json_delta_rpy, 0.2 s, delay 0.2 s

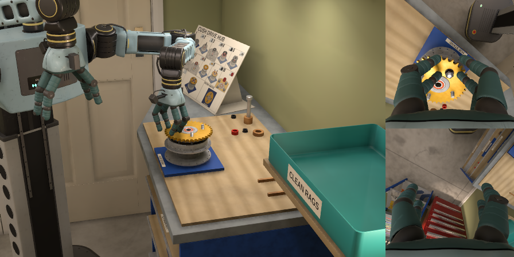R 561 -191 372, 0 0 -100, 0 100 0, 112, tips 19 -66 131, 19 66 131, -19 66 131, -19 -66 131. L 423 227 139, 0 -7 -100, -99 -12 1, 32, tips 19 25 132, 19 -23 131, -19 -24 131, -19 22 131. Base. Camera 1506 -719 785, -66 63 -41, 69 72 0

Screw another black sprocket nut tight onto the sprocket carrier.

{"right": {"position": {"x": -0.1, "y": -2.1, "z": -0.2}}, "left": {"position": {"x": -12.1, "y": 39.3, "z": 0.6}, "rotation": {"roll": 0.6, "pitch": 0.1, "yaw": 5.3}, "grip": 0.36}, "base": {"forward": 0.0, "left": -0.2, "turn_left": -0.1}}
